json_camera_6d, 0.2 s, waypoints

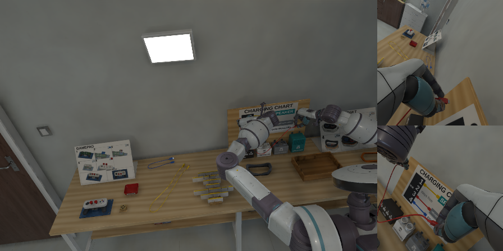R 705 -8 1630, -6 59 80, -48 -72 50, 0, tips 23 47 153, 25 69 155, 9 56 79. L 363 -35 1742, -9 -9 99, 93 -37 5, 0, tips 18 -45 153, 25 -71 156, 9 -56 79. Base. Camera 2186, -12 -81 -57
{"right": {"position": [0.705, -0.008, 1.630], "rotation": [-0.876, 0.355, -0.327, -0.479, -0.723, 0.498], "gripper": 0.000, "thumb": [0.023, 0.047, 0.153], "index": [0.025, 0.069, 0.155], "middle": [0.009, 0.056, 0.079]}, "left": {"position": [0.363, -0.035, 1.742], "rotation": [-0.364, -0.924, -0.113, 0.927, -0.371, 0.049], "gripper": 0.000, "thumb": [0.018, -0.045, 0.153], "index": [0.025, -0.071, 0.156], "middle": [0.009, -0.056, 0.079]}, "base": [0.000, 0.000, 0.000]}

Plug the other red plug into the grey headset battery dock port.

{"right": {"position": [0.706, 0.000, 1.635], "rotation": [-0.876, 0.355, -0.327, -0.479, -0.723, 0.498], "gripper": 0.000, "thumb": [0.026, 0.061, 0.148], "index": [0.027, 0.057, 0.150], "middle": [0.009, 0.056, 0.079]}, "left": {"position": [0.365, -0.025, 1.745], "rotation": [-0.362, -0.926, -0.105, 0.928, -0.369, 0.052], "gripper": 0.000, "thumb": [0.023, -0.063, 0.148], "index": [0.028, -0.053, 0.150], "middle": [0.009, -0.056, 0.079]}, "base": [0.000, 0.000, 0.000]}
